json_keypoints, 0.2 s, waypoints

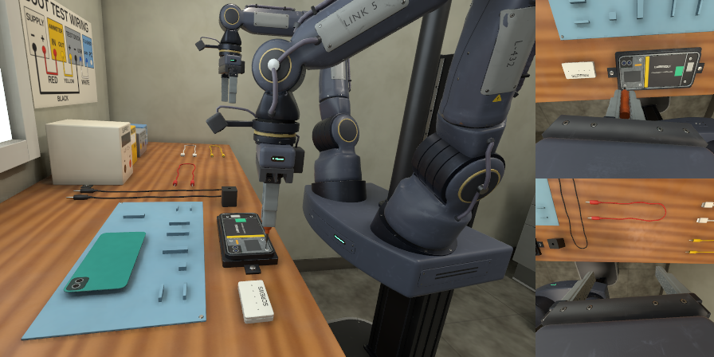R 362 -361 1070, 0 0 -100, 0 -100 0, 110. L 396 165 900, 0 0 -100, -24 -97 0, 14. Camera 550 571 1085, -33 -90 -27, -94 32 7
{"right": {"points": [362.3, -360.6, 1189.6, 362.0, -295.6, 1069.5, 362.0, -425.6, 1069.6]}, "left": {"points": [396.1, 164.9, 1019.9, 391.8, 148.3, 900.0, 399.9, 180.9, 899.9]}}

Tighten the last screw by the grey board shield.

{"right": {"points": [362.1, -360.6, 1189.6, 361.9, -295.7, 1069.5, 361.9, -425.7, 1069.6]}, "left": {"points": [395.5, 165.3, 1020.5, 392.8, 155.0, 900.5, 397.7, 174.8, 900.5]}}
